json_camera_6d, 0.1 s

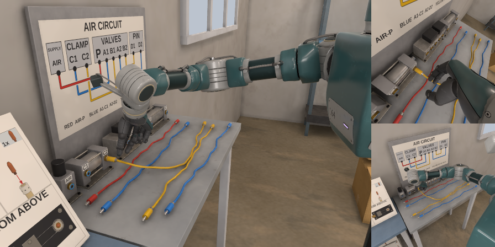R -172 71 789, -33 92 20, 17 -15 97, 22, tips 15 29 124, 24 65 125, 7 66 125, -10 40 66, -22 39 59. Base. Camera 454, 0 -93 -37
{"arm": {"position": [-0.172, 0.071, 0.789], "rotation": [-0.929, -0.355, 0.103, 0.166, -0.152, 0.974], "gripper": 0.022, "thumb": [0.015, 0.029, 0.124], "index": [0.024, 0.065, 0.125], "middle": [0.007, 0.066, 0.125], "ring": [-0.010, 0.040, 0.066], "little": [-0.022, 0.039, 0.059]}, "base": [0.000, 0.000, 0.000]}

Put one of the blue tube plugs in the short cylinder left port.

{"arm": {"position": [-0.173, 0.075, 0.775], "rotation": [-0.954, -0.295, -0.050, 0.009, -0.197, 0.980], "gripper": 0.022, "thumb": [0.015, 0.029, 0.124], "index": [0.024, 0.065, 0.125], "middle": [0.007, 0.065, 0.125], "ring": [-0.010, 0.040, 0.066], "little": [-0.022, 0.039, 0.059]}, "base": [0.000, 0.000, 0.000]}
